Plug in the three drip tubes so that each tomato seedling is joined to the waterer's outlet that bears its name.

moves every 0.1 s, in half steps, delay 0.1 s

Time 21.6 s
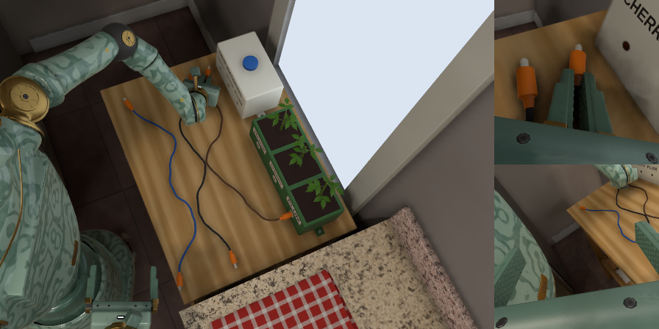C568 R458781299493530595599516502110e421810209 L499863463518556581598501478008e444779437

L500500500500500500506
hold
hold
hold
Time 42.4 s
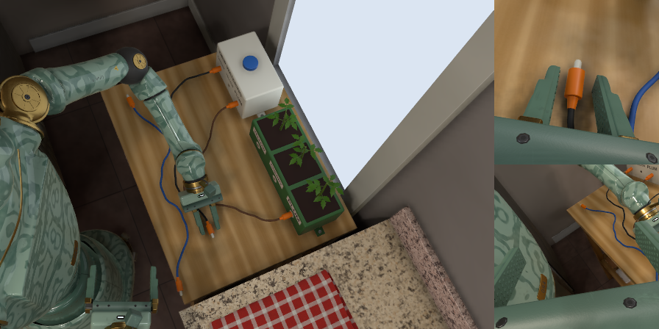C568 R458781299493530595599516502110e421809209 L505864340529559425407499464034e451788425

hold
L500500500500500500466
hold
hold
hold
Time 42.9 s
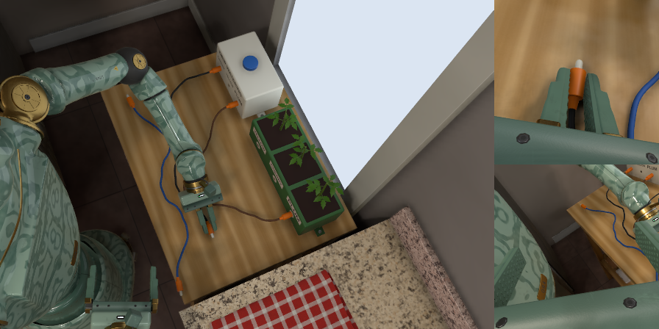C568 R458781299493530595599516502110e421809209 L505864340529559425407499464015e451788425

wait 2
L500494503500498500500
L499484506500494500500
L501468507500482500500
L502454509500472500500
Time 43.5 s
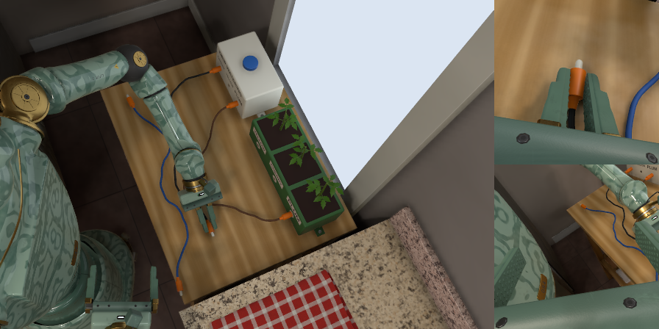C568 R458781299493530595599516502110e421809209 L505862341531559426408499460015e451787426

L506446513500466500500
L509444521500462500500
L513446526502460499500
L517448530502458499500
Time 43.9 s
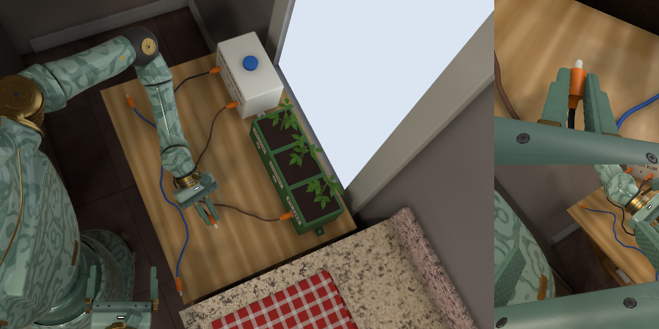C568 R458781299493530595599516502110e421809209 L506851344549559436421499438015e458770428

L523452532500460500500e493478513
L532456533500460500500e484496518
L540466534500460500500
L546474538500460500500
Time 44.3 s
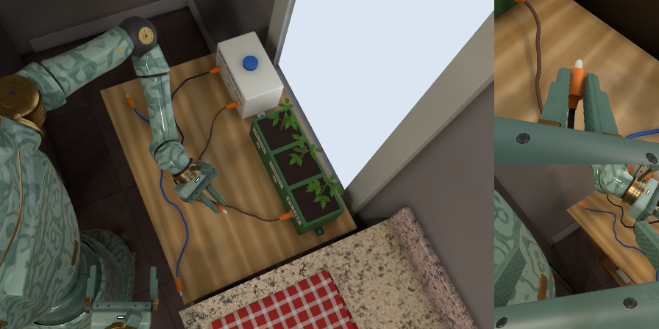C568 R458781299493530595599516502110e421809209 L512841351565560453443499418015e458764430

L550484537502460499500
L551494538502458499500
L553504537500458500500
L552512536500460500500
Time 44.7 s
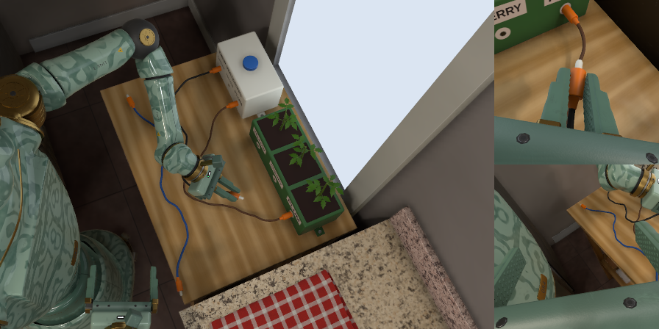C568 R458781299493530595599516502110e421809209 L522839359576560475469500405015e459764429

L549518535500460500500
L545524533499460498500
L543530532500460497500
L539534530502460499500
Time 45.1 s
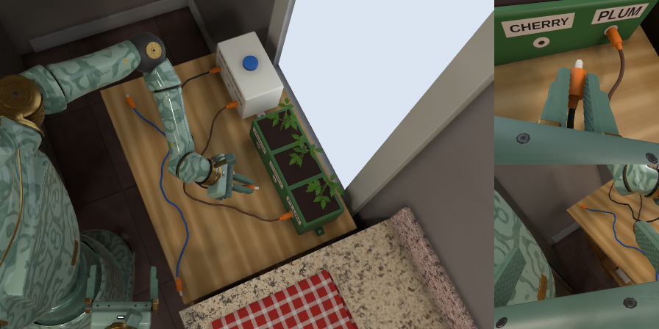C568 R458781299493530595599516502110e421809209 L533843367580560497497499400015e463769423

L534538527500458500500
L532538523500458500500
L523536520500462500500e517534445
L517530515500466500500e514528450
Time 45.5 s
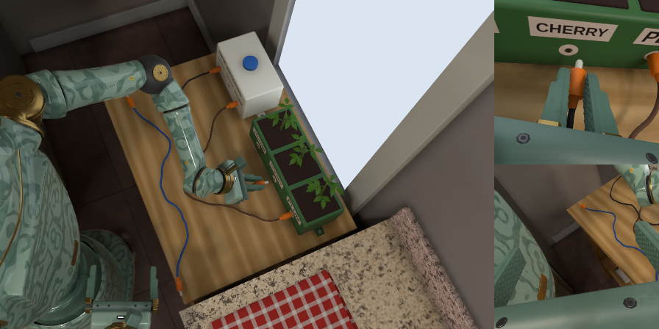C568 R458781299493530595599516502110e421809209 L540851372577560521527500404015e467777413

L510520510500478500500e509518467
L505512506500488500500
L502504503
hold
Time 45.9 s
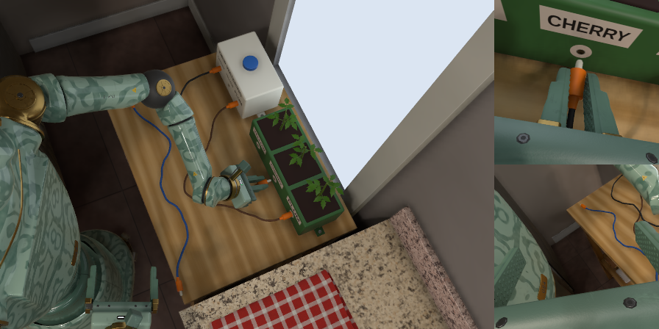C568 R458781299493530595599516502110e421810209 L542856374574560532540500408015e469781406

hold
hold
L503498500500498500500
L506496501
L508498504500498500500
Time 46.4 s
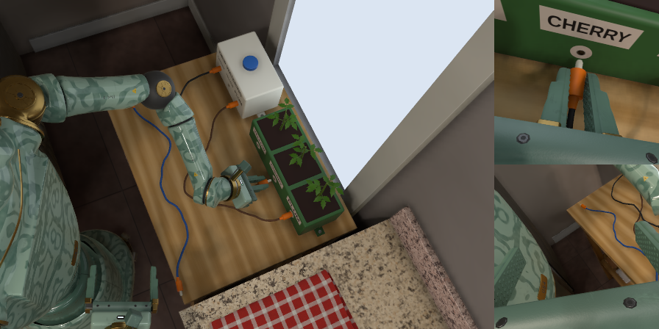C568 R458781299493530595599516502110e421810209 L543856374573560533541500409015e469781405

L511498504
L512498506
L512498506
L511498507
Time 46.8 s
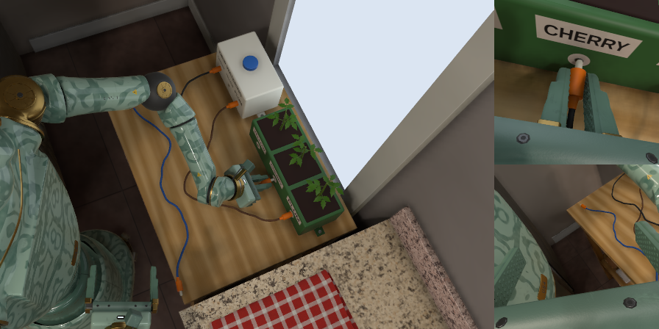C568 R458781299493530595599516502110e421810209 L545855375573560533541500409015e469781404

L512498506
L515496506500500497500
L517496509
L516494507502500496500
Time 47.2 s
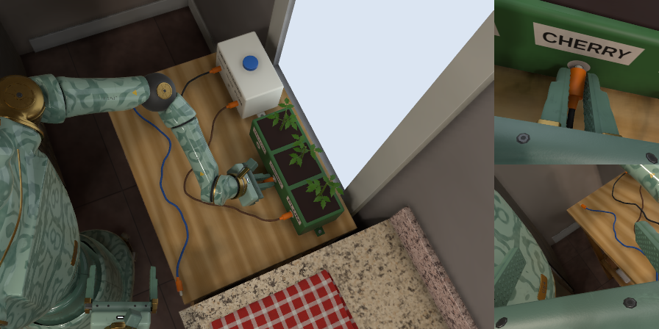C568 R458781299493530595599516502110e421810209 L547856376573560533541499409015e469781404

L520494509
L524494511
L527494512502500493500
L527492512
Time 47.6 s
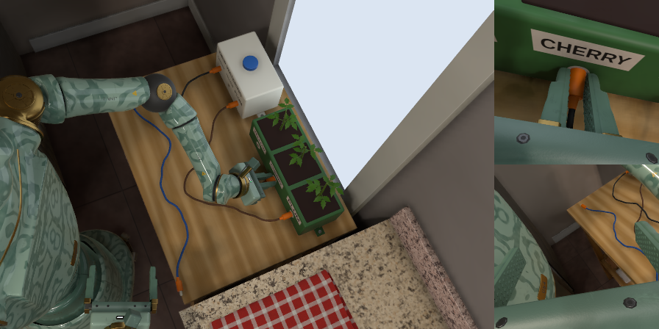C568 R458780299493530595599516502110e421810209 L548856377573560533541500409015e470781403

L531492513
L532492515
L530492515
L519494508
L508494504502500496500
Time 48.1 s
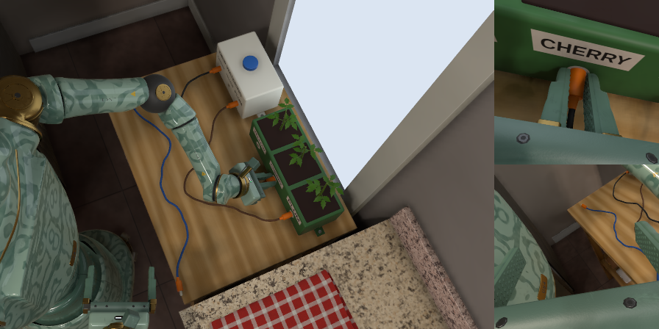C568 R457780299493530595599516502110e421810209 L548856377573560533541500409015e470781403

L500496500
L495496497500500497500
L495496497
hold
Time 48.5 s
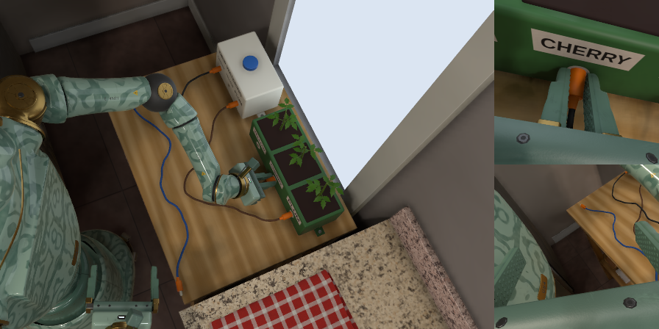C568 R459781299493530595599516502110e421810209 L548856377573560533542500409015e470781404

L495496497
hold
L495496497500500500519
L496496498
L497496500
L497490500500498500500
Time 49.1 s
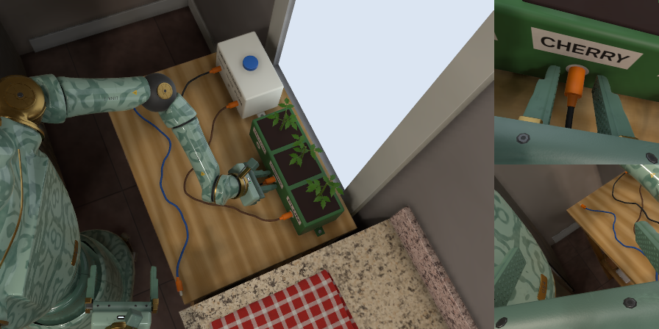C568 R458781299493530595599516502110e421809209 L547855376573560533541499409034e469781404

L490480500500494500500
L468468508500484500500
L445462518500474500500e495490522
L428468532500466500500
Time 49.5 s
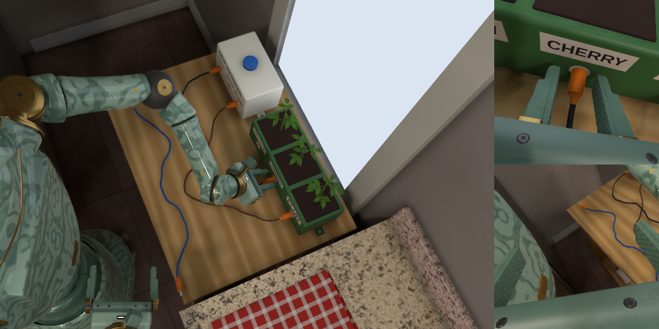C568 R458781299493530595599516502110e421810209 L545852377571560537546499411034e469780406

L417478543502462499500
L412488550500460500500
L413492552500460500500
L412498553501462502500e476514527
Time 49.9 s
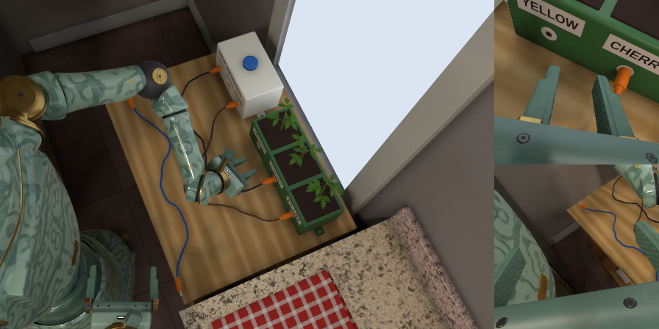C568 R458781299493530595599516502110e421810209 L528846385560560553567499426034e465781412

L412502553501462502500e476514527
L410502554503460500500e473514527
L410504554502460499500e471514528
L412504553500460500500e471508528
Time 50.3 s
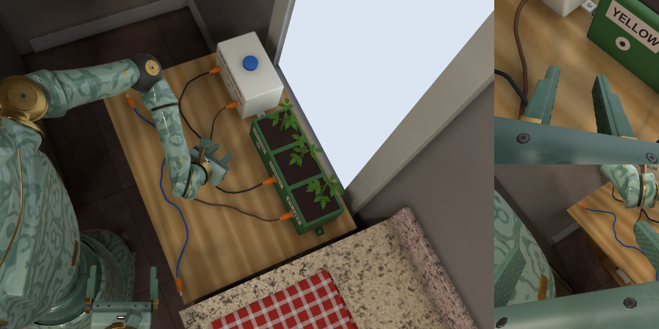C568 R458781299493530595599516502110e421810209 L510846396543560568584499446034e460784419

L410506554501460502500e474502528
L413506554501460502500e486486527
L412510553500462500500e500466523
L412510553500460500500e508452519
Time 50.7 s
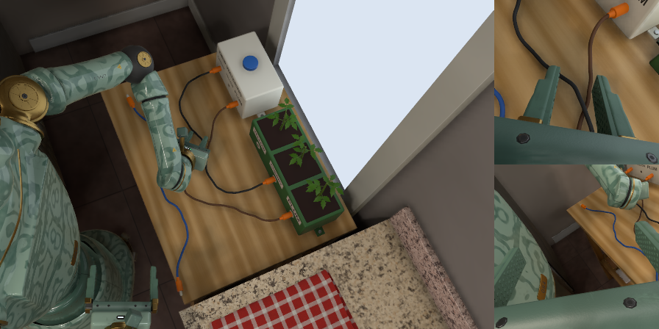C568 R458781299493530595599516502110e421809209 L492847407523560577596499471034e455783425

L410508554501460502500e502456522
L410508554501460502500
L412510553500460500500
L412512553500460500500
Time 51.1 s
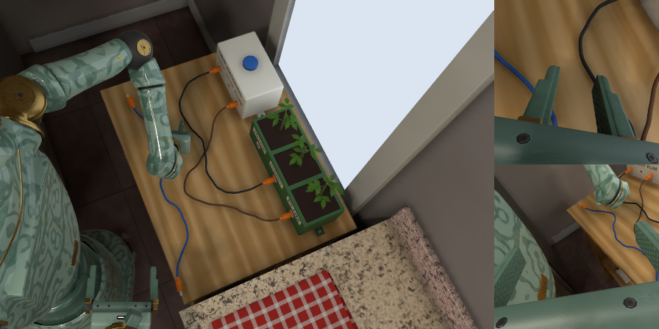C568 R458781299493530595599516502110e421810209 L474849417502560580600499498034e454775430

L410514551501460502500
L413514549500460503500
L422516547500462500500
L433516541500464500500
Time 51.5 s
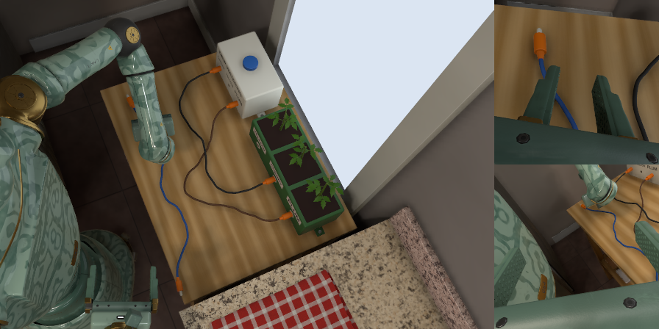C568 R458781299493530595599516502110e421810209 L456852428479560578597500526034e446774437

L447516532500468500500
L466514522500478500500e473504514
L483512514500490500500
L492506506
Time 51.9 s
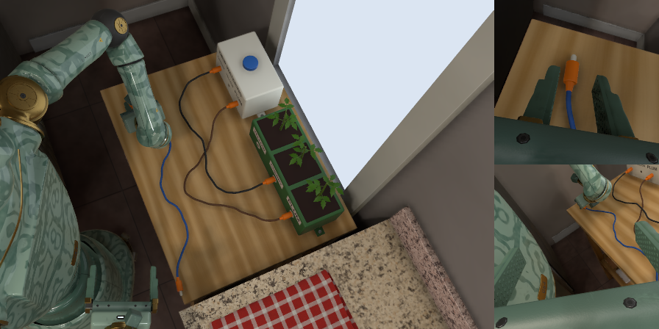C568 R458781299493530595599516502110e421810209 L445855435463560571588500547034e439774442

hold
hold
hold
L498502504
L496506508
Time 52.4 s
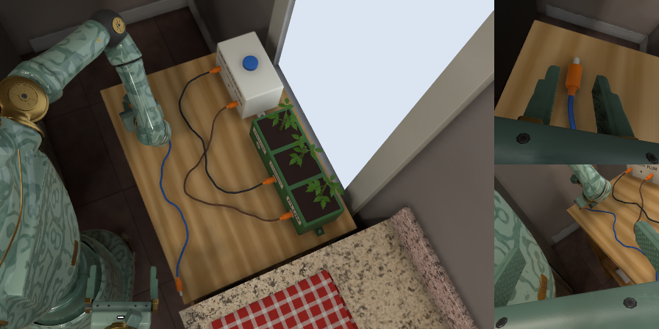C568 R458781299493530595599516502110e421810209 L444856436462560571588500548034e438774442

L493514513
L491522517497500500500
L489526519
L491526515
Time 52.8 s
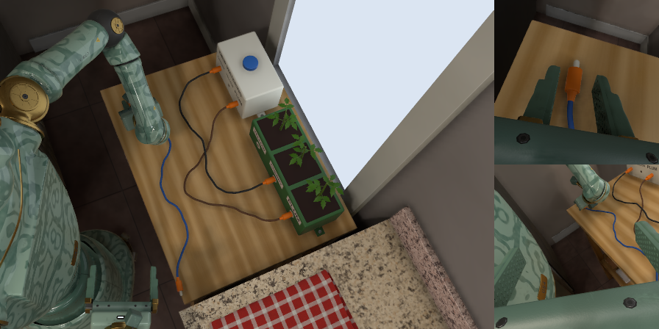C568 R458781299493530595599516502110e421810209 L443859438462560570588500548034e436775443

L495522509
L497514502
L498506501
hold
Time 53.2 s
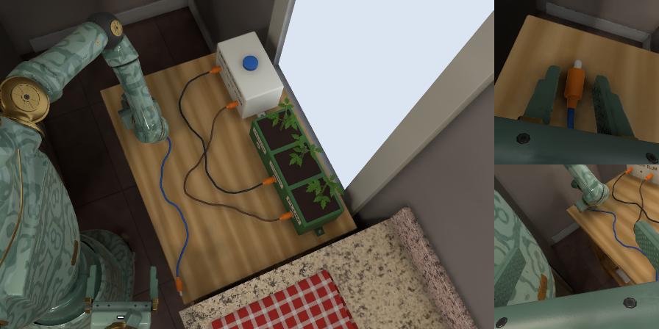C568 R458781299493530595599516502110e421810209 L442864441462560570588500548034e435777442

L500500500
hold
L499500498500500500466
hold
hold
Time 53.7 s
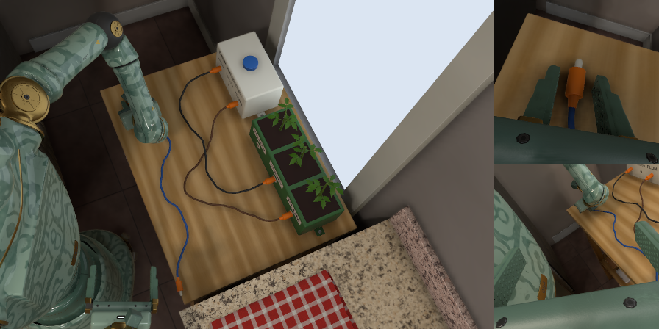C568 R458781299493530595599516502110e421810209 L441864441462561570588500548029e435777442

hold
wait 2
L502492499500502500500
L503482498500506500500
L506466495500516500500
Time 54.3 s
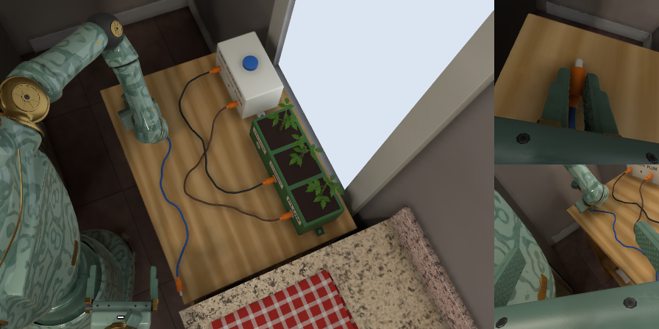C568 R458781299493530595599516502110e421810209 L442864441462561570588500547015e435777442

L512452493500526500500
L519442492500532500500
L525438493503536500500
L533438494503538500500
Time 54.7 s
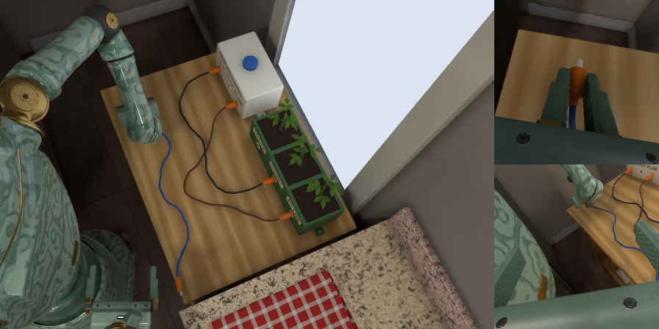C568 R458781299493530595599516502110e421810209 L444855439474561575595500532015e433772445

L542444497500538500500
L550452501500538500500
L558458505503538500500
L564466510503538500500
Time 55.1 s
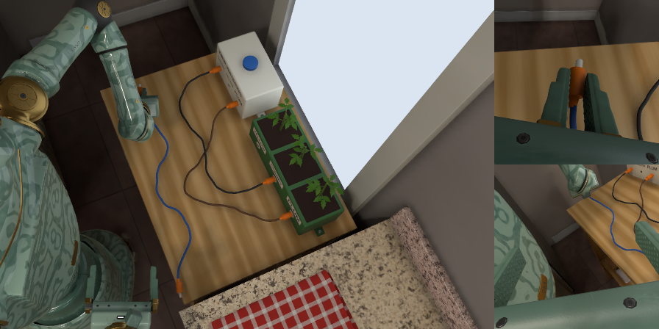C568 R458781299493530595599516502110e421810209 L452843438496561579600500505015e429767448

L570476511500538500500
L570486513500538500500
L571492512499538498500
L571498515499538498500
